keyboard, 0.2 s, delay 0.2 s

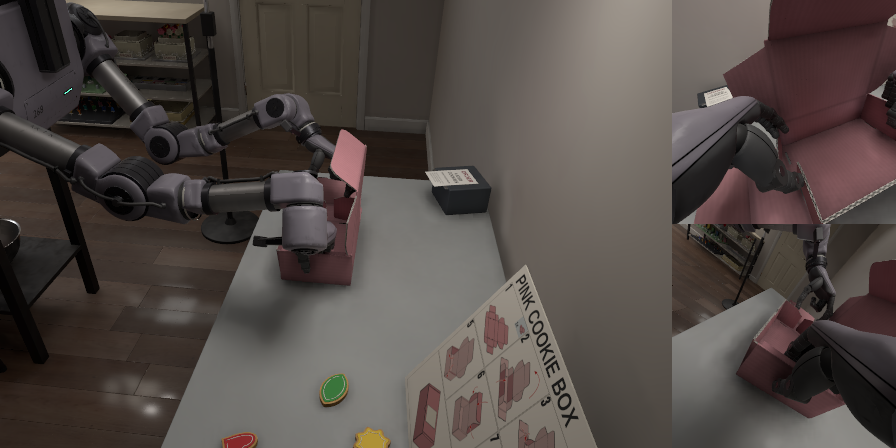R -46 654 834, 0 98 18, 10 -18 98, 5, tips 14 32 125, 21 52 123, 5 53 122, -12 43 55, -28 41 51. L 1 623 1063, 0 86 -51, -98 10 17, 63, tips 15 -8 125, 24 -85 126, 5 -86 123, -11 -40 66, -27 -38 60. Base. Camera 1506, 1 56 83, 100 -2 0

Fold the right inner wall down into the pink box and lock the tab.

R> d1 f1 i1 e2 x5 L> x1 middle 0 0 2
